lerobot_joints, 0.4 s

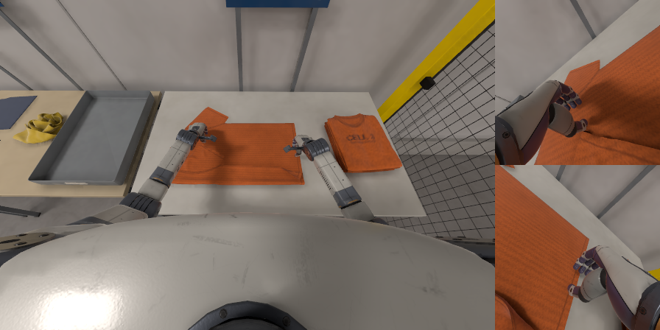R joints 9 23 -21 89 9 -52 24, 557 -243 869, 5 -1 -100, 100 0 5, 32, tips 15 23 124, 21 71 125, 4 70 125, -13 71 122, -28 73 109. L joints 21 17 -24 66 5 -34 25, 654 232 852, 21 0 -98, -98 0 -21, 32, tips 15 -23 124, 21 -71 125, 4 -70 126, -13 -71 122, -27 -73 109. Torso joints 888. Base. Head 0 63. Camera 113 0 1579, 45 0 -89, 0 -100 0
{"right_j1.pos": 8.7, "right_j2.pos": 22.8, "right_j3.pos": -20.6, "right_j4.pos": 89.1, "right_j5.pos": 8.8, "right_j6.pos": -52.2, "right_j7.pos": 23.8, "right_grip.pos": 34, "right_thumb_x.pos": 14.5, "right_thumb_y.pos": 23.1, "right_thumb_z.pos": 124.3, "right_index_x.pos": 21.2, "right_index_y.pos": 70.6, "right_index_z.pos": 125.0, "right_middle_x.pos": 4.0, "right_middle_y.pos": 70.3, "right_middle_z.pos": 125.0, "right_ring_x.pos": -12.6, "right_ring_y.pos": 70.9, "right_ring_z.pos": 121.7, "right_little_x.pos": -27.6, "right_little_y.pos": 72.5, "right_little_z.pos": 109.1, "left_j1.pos": 21.4, "left_j2.pos": 16.9, "left_j3.pos": -24.1, "left_j4.pos": 66.1, "left_j5.pos": 5.3, "left_j6.pos": -34.2, "left_j7.pos": 24.5, "left_grip.pos": 34, "left_thumb_x.pos": 15.1, "left_thumb_y.pos": -23.2, "left_thumb_z.pos": 124.4, "left_index_x.pos": 21.1, "left_index_y.pos": -70.5, "left_index_z.pos": 125.0, "left_middle_x.pos": 4.1, "left_middle_y.pos": -70.4, "left_middle_z.pos": 125.5, "left_ring_x.pos": -12.6, "left_ring_y.pos": -70.7, "left_ring_z.pos": 121.9, "left_little_x.pos": -27.4, "left_little_y.pos": -72.9, "left_little_z.pos": 109.0, "t1.pos": 888.0, "forward.pos": 0.0, "left.pos": 0.0, "turn_left.pos": 0.0, "pan.pos": 0.1, "tilt.pos": 63.1}

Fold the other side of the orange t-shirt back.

{"right_j1.pos": 13.5, "right_j2.pos": 21.8, "right_j3.pos": -21.2, "right_j4.pos": 84.8, "right_j5.pos": 10.4, "right_j6.pos": -53.0, "right_j7.pos": 22.2, "right_grip.pos": 31, "right_thumb_x.pos": 14.7, "right_thumb_y.pos": 25.6, "right_thumb_z.pos": 124.3, "right_index_x.pos": 21.1, "right_index_y.pos": 69.2, "right_index_z.pos": 125.0, "right_middle_x.pos": 4.0, "right_middle_y.pos": 69.3, "right_middle_z.pos": 125.0, "right_ring_x.pos": -12.6, "right_ring_y.pos": 70.8, "right_ring_z.pos": 121.6, "right_little_x.pos": -27.6, "right_little_y.pos": 71.5, "right_little_z.pos": 109.1, "left_j1.pos": 27.6, "left_j2.pos": 16.3, "left_j3.pos": -25.8, "left_j4.pos": 61.4, "left_j5.pos": 10.6, "left_j6.pos": -38.8, "left_j7.pos": 21.2, "left_grip.pos": 27, "left_thumb_x.pos": 15.2, "left_thumb_y.pos": -29.9, "left_thumb_z.pos": 123.7, "left_index_x.pos": 21.1, "left_index_y.pos": -68.1, "left_index_z.pos": 125.0, "left_middle_x.pos": 4.1, "left_middle_y.pos": -68.4, "left_middle_z.pos": 124.5, "left_ring_x.pos": -12.6, "left_ring_y.pos": -69.7, "left_ring_z.pos": 121.9, "left_little_x.pos": -27.4, "left_little_y.pos": -71.9, "left_little_z.pos": 109.0, "t1.pos": 888.0, "forward.pos": 0.0, "left.pos": 0.0, "turn_left.pos": 0.0, "pan.pos": 0.0, "tilt.pos": 62.9}
